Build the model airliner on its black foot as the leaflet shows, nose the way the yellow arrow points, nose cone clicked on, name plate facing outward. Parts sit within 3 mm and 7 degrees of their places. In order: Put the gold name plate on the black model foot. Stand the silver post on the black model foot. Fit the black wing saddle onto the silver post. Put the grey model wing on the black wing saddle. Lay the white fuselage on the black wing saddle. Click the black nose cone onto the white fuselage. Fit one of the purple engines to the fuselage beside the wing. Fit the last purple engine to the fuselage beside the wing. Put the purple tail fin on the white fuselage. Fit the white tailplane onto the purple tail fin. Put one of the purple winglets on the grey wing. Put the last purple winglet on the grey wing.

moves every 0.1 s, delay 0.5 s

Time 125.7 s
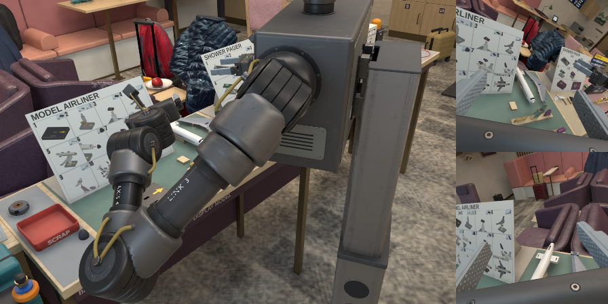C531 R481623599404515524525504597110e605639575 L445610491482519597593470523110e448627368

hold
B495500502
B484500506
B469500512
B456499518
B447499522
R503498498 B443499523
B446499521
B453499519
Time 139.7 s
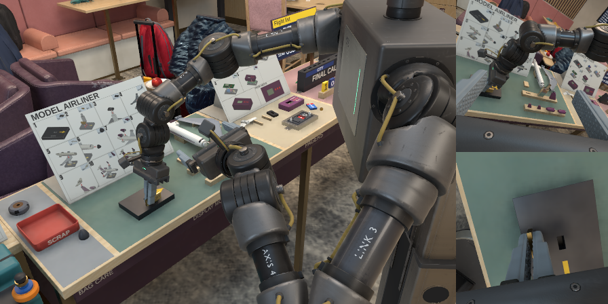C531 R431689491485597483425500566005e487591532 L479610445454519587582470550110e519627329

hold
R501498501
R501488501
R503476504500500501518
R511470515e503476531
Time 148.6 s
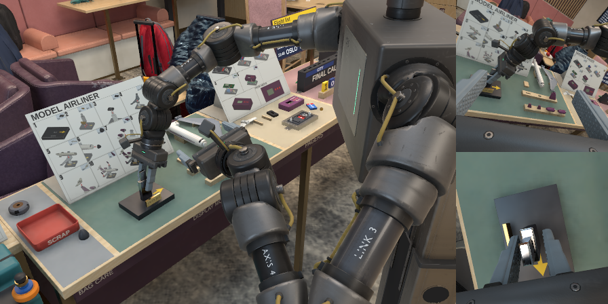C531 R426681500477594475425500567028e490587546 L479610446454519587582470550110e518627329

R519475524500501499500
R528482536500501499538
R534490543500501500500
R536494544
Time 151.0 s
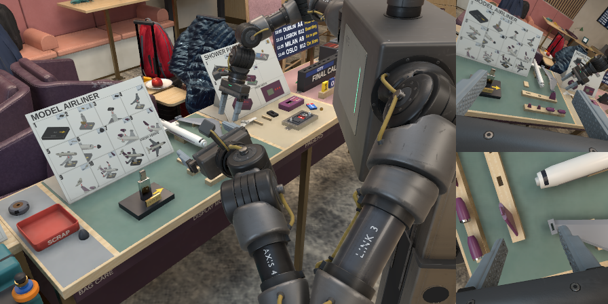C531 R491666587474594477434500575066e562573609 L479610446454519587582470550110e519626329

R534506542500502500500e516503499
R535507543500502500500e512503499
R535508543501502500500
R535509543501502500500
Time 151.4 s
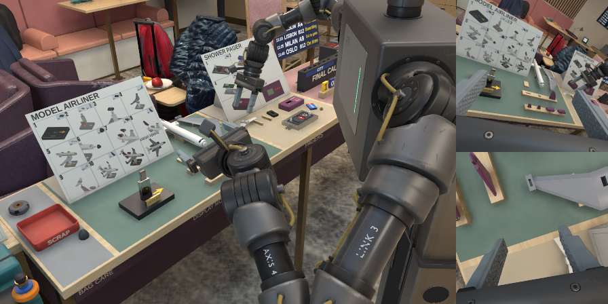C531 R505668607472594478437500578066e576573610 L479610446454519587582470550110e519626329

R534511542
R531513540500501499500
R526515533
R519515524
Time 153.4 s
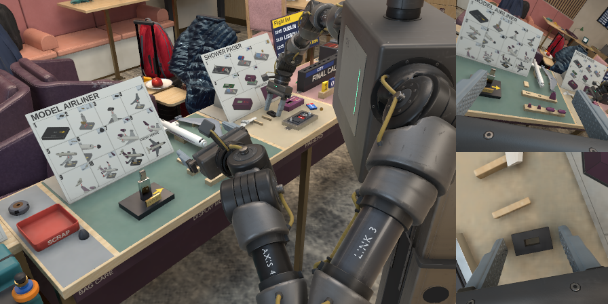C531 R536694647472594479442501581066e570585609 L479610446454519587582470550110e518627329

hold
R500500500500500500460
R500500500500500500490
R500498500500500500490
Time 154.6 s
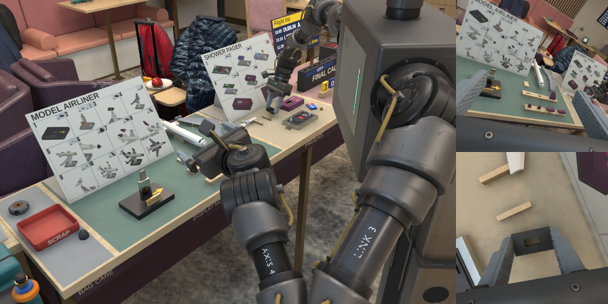C531 R535689646470594481444499583047e573581610 L479610446454519587582470550110e518627329

R466484458499510500500
R468486458500511500500
R468487458500511500500
R467488457499511500500
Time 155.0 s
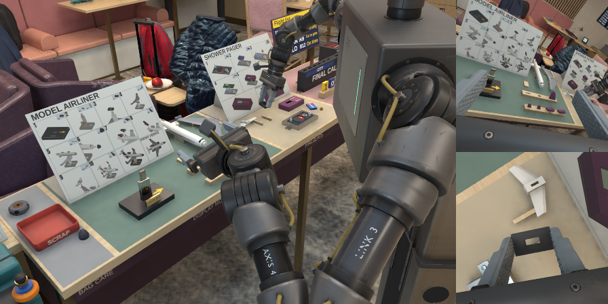C531 R525676632469594484453499588047e585573610 L479610446454519587582470550110e518627329

R466489457499512501500
R466490458500512501500
R467491458500512500500
R467491457500513500500
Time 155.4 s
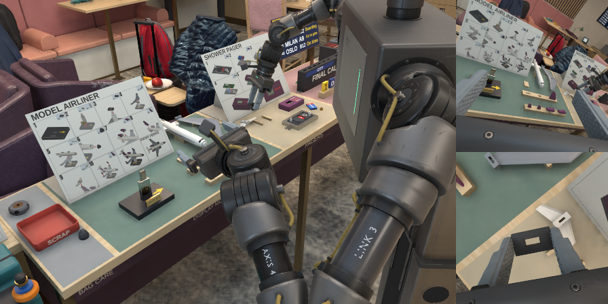C531 R512670613467594489467499595047e587571610 L479610446454519587582470550110e518626329

R467492457500513500500
R467493457500513500500e448504495
R467493457500513500500
R467493457500514500500
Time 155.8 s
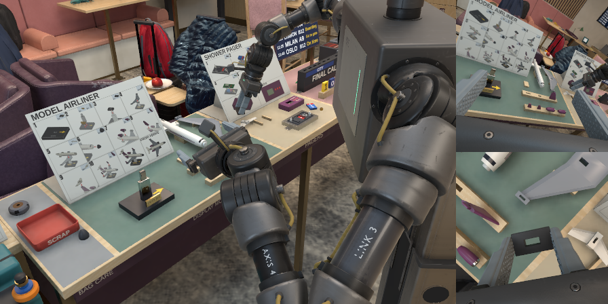C531 R499665595465593495484500599047e579572610 L479610446454519587582470550110e518626329

R467494457500514499500
R467494456500513500500e434497476
R467495457500513500500
R468495457500513500500
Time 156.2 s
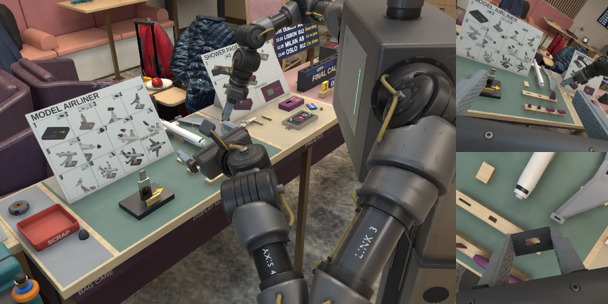C531 R486662576464593501503500600047e561575609 L479610446454519587582470550110e518626329

R468496456500513500500e438487458
R468497456500512500500e441481453
R467496456500512500500e446478448 Le501500500
R468497456500512500500e451480444
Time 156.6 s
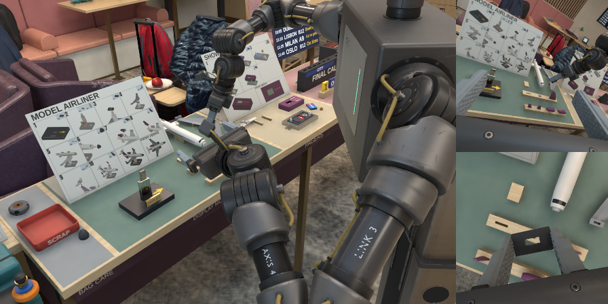C531 R472659558465593508522500597047e535576600 L479610446454519587582470550110e518626329

R467498456500511500500e458485443
R468499457500510500500e465493444
R468500457500510500500e471499445
R468501457500509500500e475496442
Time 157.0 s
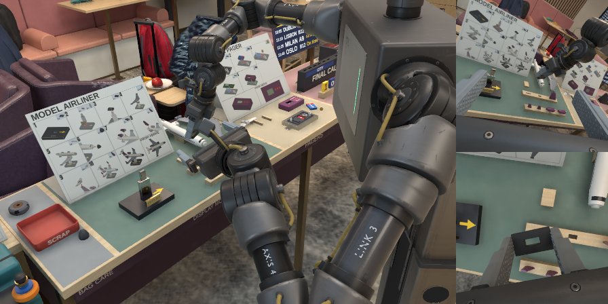C531 R460658539468594514540500592047e510571582 L479610446454519587582470550110e519626329

R468503456500509500500e478501439
R469505458500508501500e483507442
R475510465500507501500
R481511475500505501500
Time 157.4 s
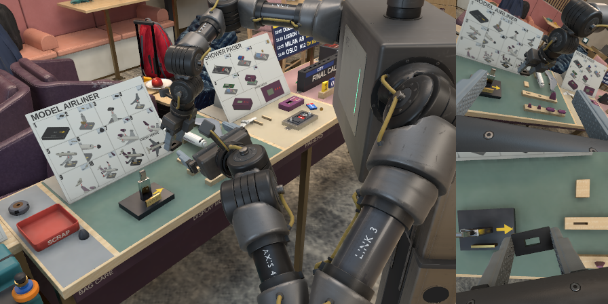C531 R446657520471594519554499584047e493565557 L479610445454519587581470550110e519627329

R491508488
hold
R501500501
hold
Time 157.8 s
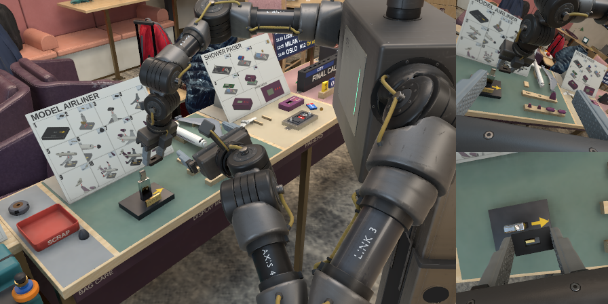C531 R434659502473594523564500577047e484566532 L479610445454519587582470550110e518627329

R499500501
R495501505
R492502509
R491503511
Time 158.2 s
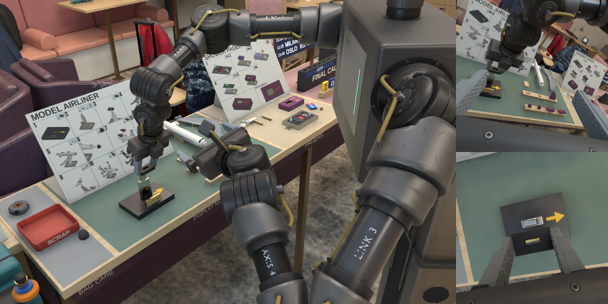C531 R430662497473593524567500574047e483570522 L479610445454519587582470550110e519626329

R492505509
R496505505
R499504501
R500503500
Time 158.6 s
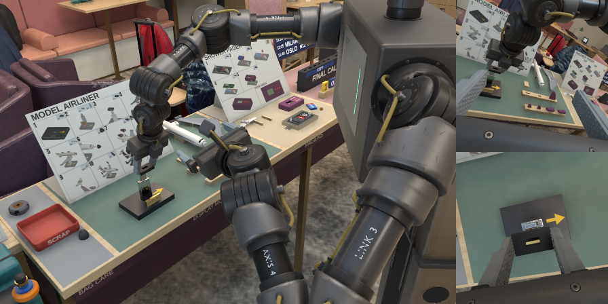C531 R429662498474593524567500575047e483570522 L479610445454519587582470550110e519626329

R500504500
R500504500
R500504500
hold
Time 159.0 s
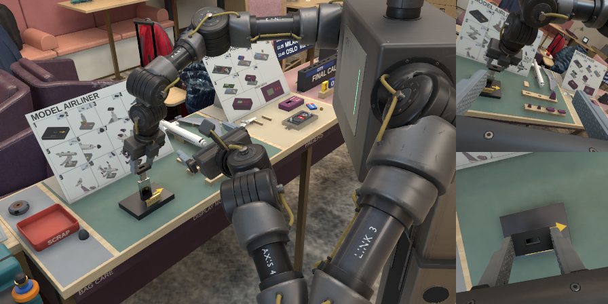C531 R426664501474593524567500575047e483572522 L479610446454519587582470550110e519626329

hold
hold
R501504500
R501509500
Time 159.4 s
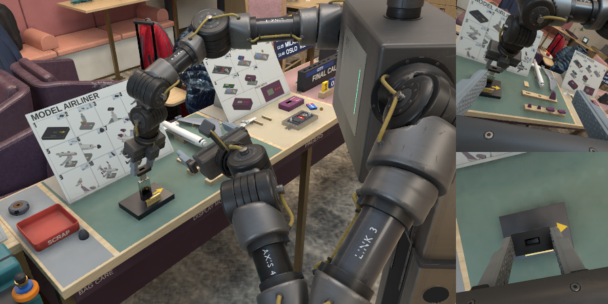C531 R426666501473593524567500575047e483573522 L479610445454519587582470550110e519626329

R500511500
R499510500
R500510500
R501509500499500500515
R501506500
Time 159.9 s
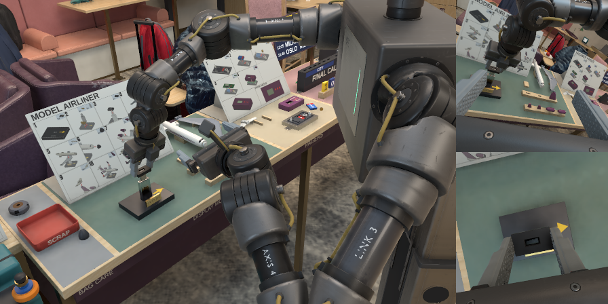C531 R426667501473593524567500575047e483574522 L479610445454519587582470550110e519626329

R500502500500500500500
hold
hold
hold
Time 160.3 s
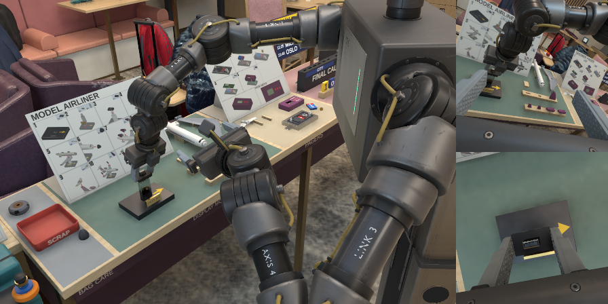C531 R426671501474593524567500575047e483577521 L479610445454519587582470550110e519626329

R501497501
R501488501
R501477503
R505469514
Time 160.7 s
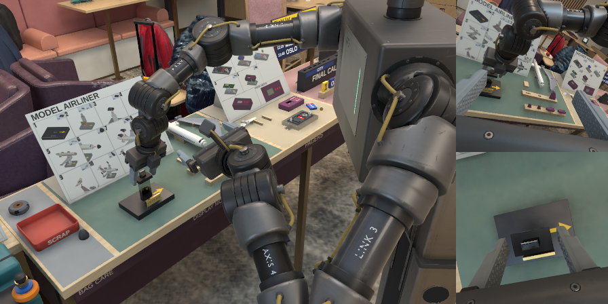C531 R426673501474594523567500575062e483578521 L479610446454519587582470550110e519627329

R511468527500500500522
R516476540e510475545
R518486549
R519493553
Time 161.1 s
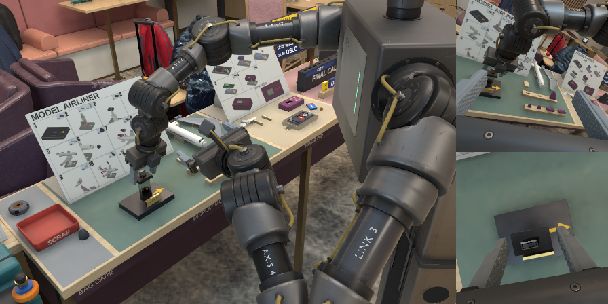C531 R426671501474594523567500575062e483577521 L479610445454519587582470550110e519626329

R520497553500501499500
R520500552
R520501551
R520502552500501500500e526496542
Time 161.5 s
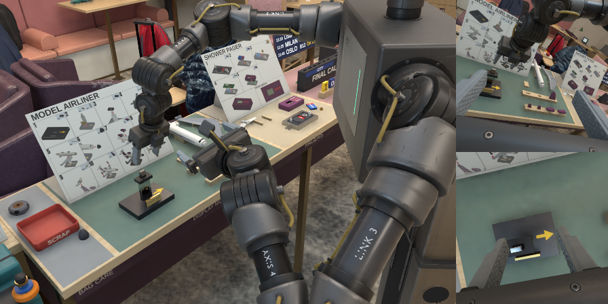C531 R430659511473593523566501575069e485567535 L479610445454519587582470550110e519627329

R520503552
R520505553
R520506552
R520507551
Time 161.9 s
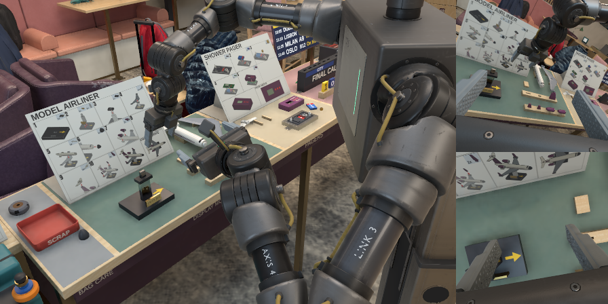C531 R437657533474594524567500574084e492564556 L479610446454519587582470550110e518626329

R520507552500501500500
R520508552
R519509551500501500500
R519510550
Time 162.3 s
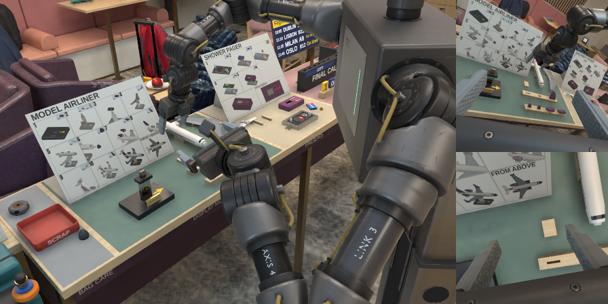C531 R445659556474594524568500574084e503563573 L479610445454519587582470550110e518627329

R520511551
R519512550500501500500
R519513550
R519516549e523516511
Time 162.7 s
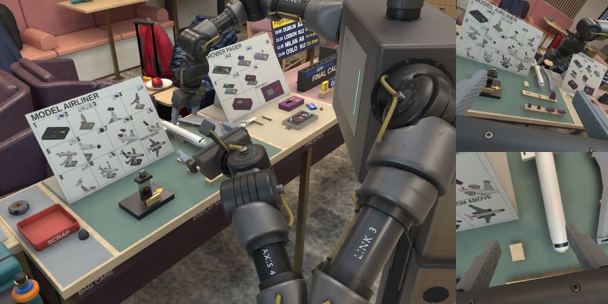C531 R452662578474594524568500573084e516565587 L479610445454519587582470550110e518627329

R518518547500500500500e518517509
R514520537
R510519526
R504511512
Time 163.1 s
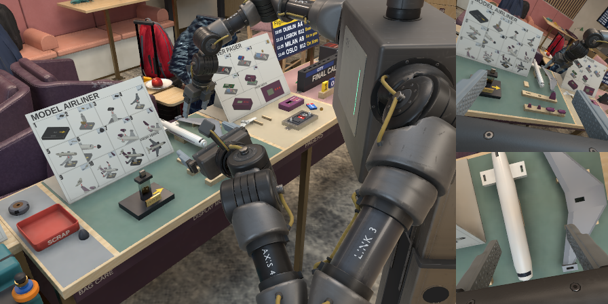C531 R459666600475594524569500572084e527569596 L479610446454519587582470550110e518627329

hold
hold
R501499499
R502502501
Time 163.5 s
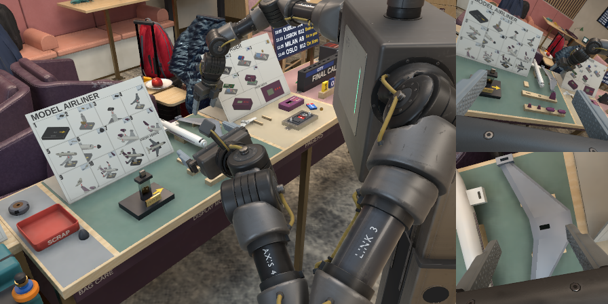C531 R466674619475594523569500572084e534575600 L479610446454519587582470550110e519627329

R504511504
R507520506
R506526505
R504528503
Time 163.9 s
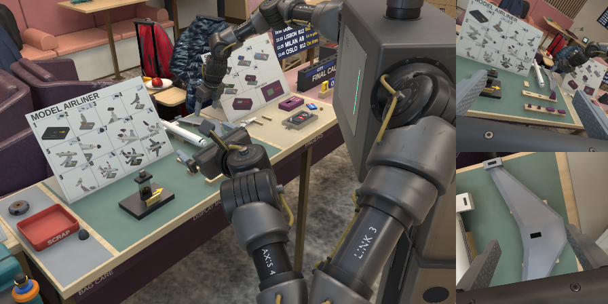C531 R466677622475594524569500572084e535577600 L479610445454519587582470550110e518626329

R501524501
R500517500
R500509499
hold
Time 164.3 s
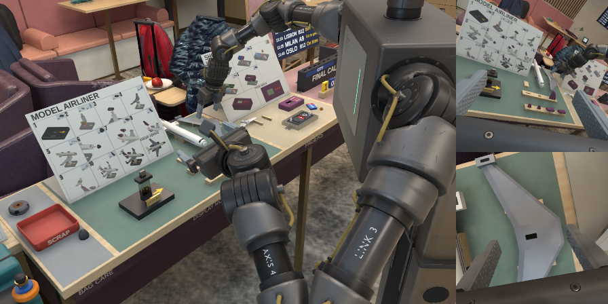C531 R468681624475594524569500572084e535579600 L479610446454519587582470550110e518627329

hold
R501499500500500500460
R500499500500500500460
R500500500500500500460
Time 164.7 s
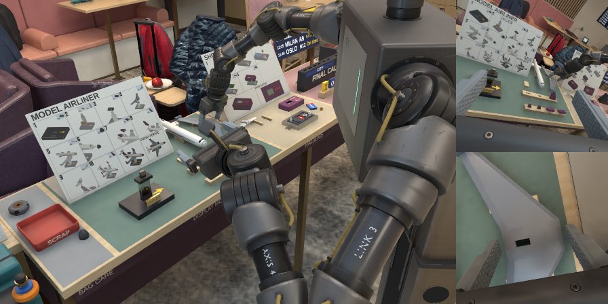C531 R469691624475594524569500572084e532585597 L479610446454519587582470550110e518626329

R500500500500500500460
R500500500500500500490
R500500500500500500490
R500499500500500500490
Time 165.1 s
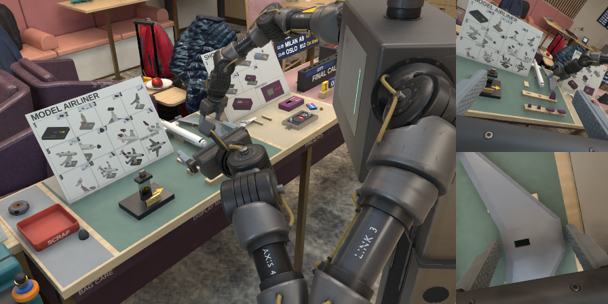C531 R469692624475594524569500572084e532586597 L479610446454519587582470550110e518626329

R500492500
R501482499
R504472492
R508466482
R509463470
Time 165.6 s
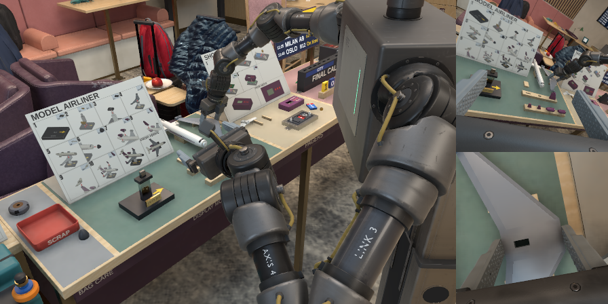C531 R469692624475594524569500572074e532586597 L479610446454519587582470550110e518627329

R507464461
R503467454e505482503
R499472450e494484498
R494477447
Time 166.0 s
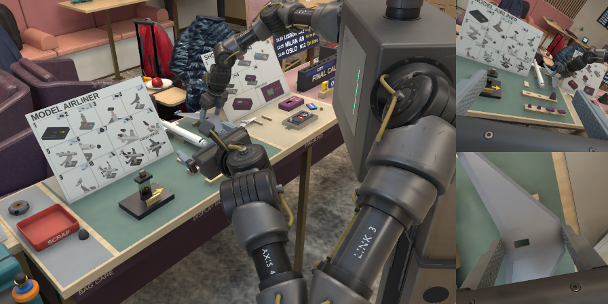C531 R470684622475594524569500572074e535581600 L479610446454519587582470550110e518627329

R491480446500499499500
R489483445
R488485445
R485487445e462491478
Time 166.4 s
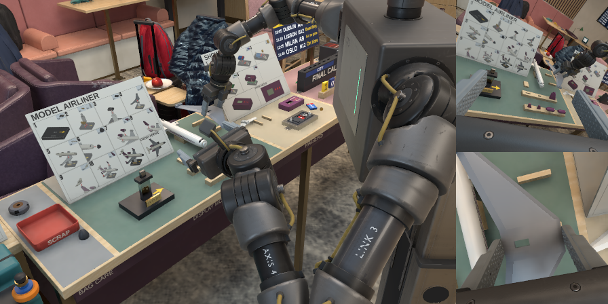C531 R473669606475594524569500572074e542573603 L479610446454519587582470550110e519627329

R484489445499499500500e459490475
R483492445
R482493446
R480494446e455486459
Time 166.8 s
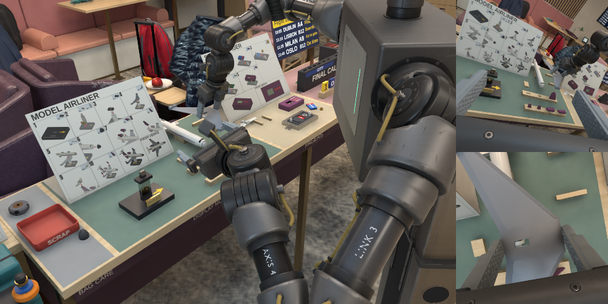C531 R471661583475594524569500573074e534569600 L479610446454519587582470550110e519627329

R479495446500499500500e457485456
R478496447e461491454
R477498446e464490451
R475500449e468493450
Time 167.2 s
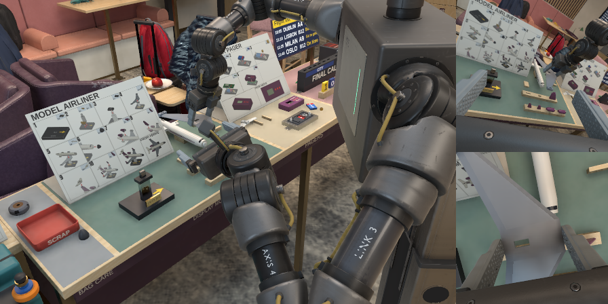C531 R465657560474594523568500573074e518566589 L479610446454519587582470550110e518627329

R473500450500499500500e472498450
R472503451e475504449
R468505453
R464510459
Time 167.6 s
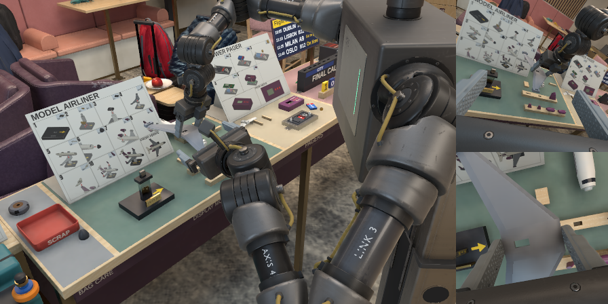C531 R457655537475594523567500574074e501561570 L479610445454519587582470550110e518626329

R461513467
R464514483
R471514497
R483509504
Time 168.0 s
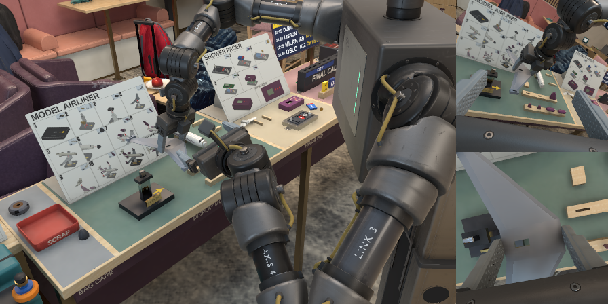C531 R446656516475594523567499574074e489560548 L479610446454519587582470550110e518627329

hold
hold
hold
hold
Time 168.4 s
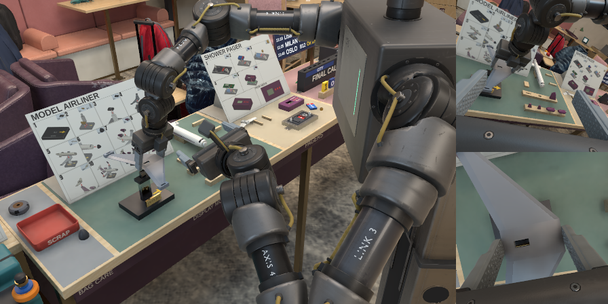C531 R431661504475594523567499574074e484566529 L479610445454519587581470550110e518627329

hold
R499504498499500500500
R499507495
R500507495
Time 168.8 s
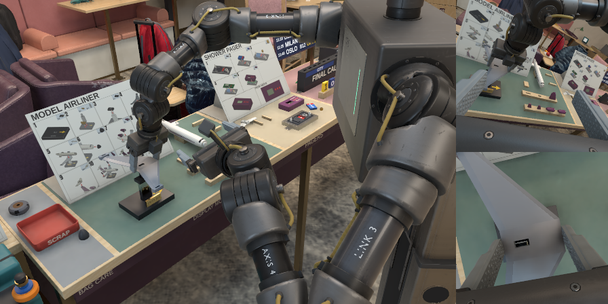C531 R428663505474594523567500574074e483569526 L479610446454519587582470550110e518626329

R500505498
R500504500
R500504501
R500504501
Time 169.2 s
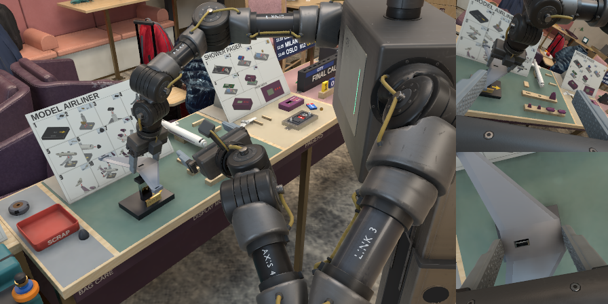C531 R428664504475594522567500574074e483569526 L479610445454519587582470550110e518627329

R500504500
hold
hold
hold
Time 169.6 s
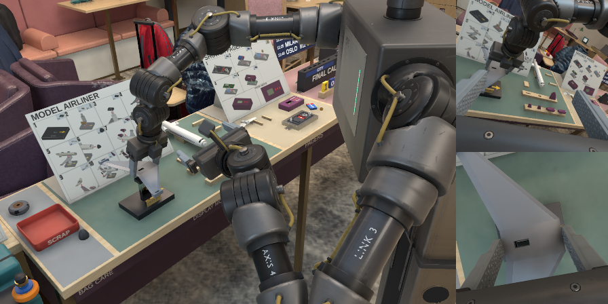C531 R428666503475594522567500574074e483571525 L479610445454519587582470550110e518627329

hold
R501504500
R501508500
R501509500
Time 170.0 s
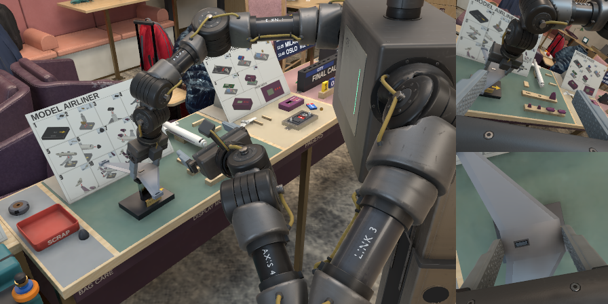C531 R428668503474594522567501574074e483573525 L479610445454519587582470550110e518627329

R500508500500500500515
R500505500
hold
hold
R500498500
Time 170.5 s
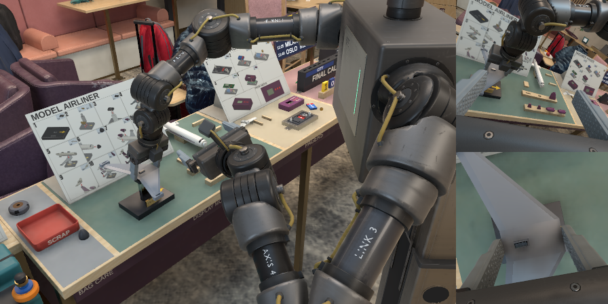C531 R428669503474594522567501574074e483574524 L479610446454519587582470550110e518627329

R500488500
R501477503
R507471518
R515474534500500500468
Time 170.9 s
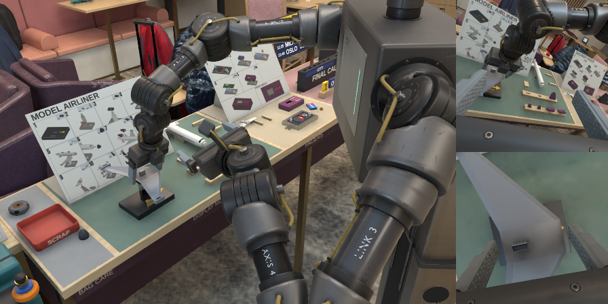C531 R428672503475594522567500574089e483576524 L479610445454519587582470550110e518627329

R520483547
R521492553500501500500
R520498555
R519501554
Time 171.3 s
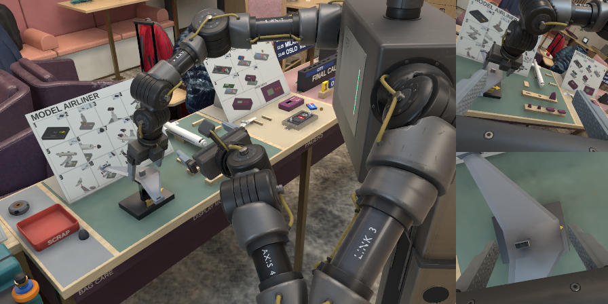C531 R428667503474594522567501574089e483572526 L479610445454519587582470550110e518627329

R519503554
R518504555501501500500
R517505556e525499537
R516507556e527498535
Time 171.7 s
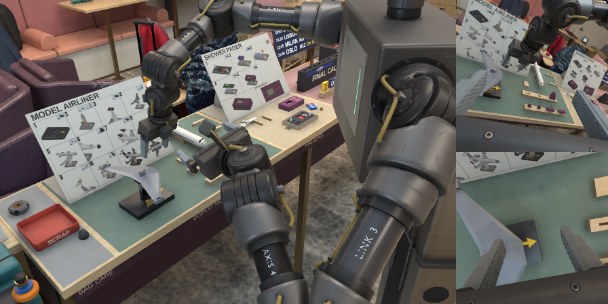C531 R435659521474594522567501574063e488565545 L479610446454519587582470550110e519627329

R514508556
R511509556501501500500
R508510555
R505512555e524516523
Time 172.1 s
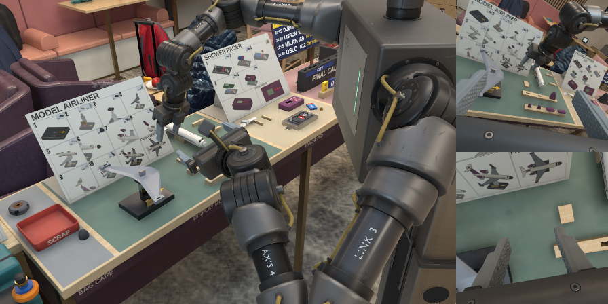C531 R441660544474594523568500574057e497565565 L479610445454519587582470550110e518627329

R500515556500501501500e519518517
R496517554
R490515542
R487512530
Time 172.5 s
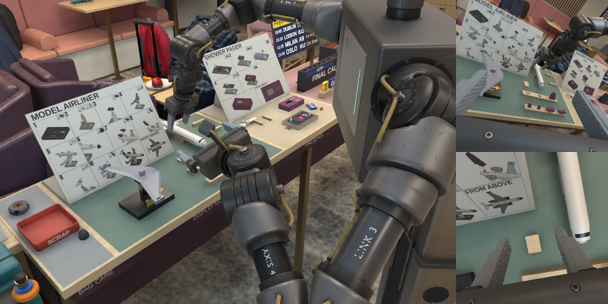C531 R446664568475594524568500573057e507565579 L479610446454519587582470550110e518627329

R490507515
hold
hold
hold
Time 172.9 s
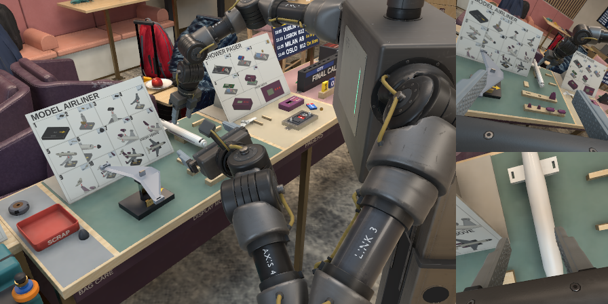C531 R446670591474594524569500572057e514572586 L479610446454519587582470550110e518627329

R500510500
R499522500
R500529499
R500527500
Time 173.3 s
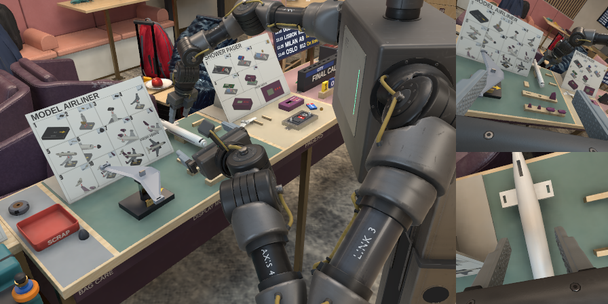C531 R442673599474594524569500572057e512576584 L479610445454519587582470550110e518627329

R501522500501500500500
R501516500
R500508499
R500502499
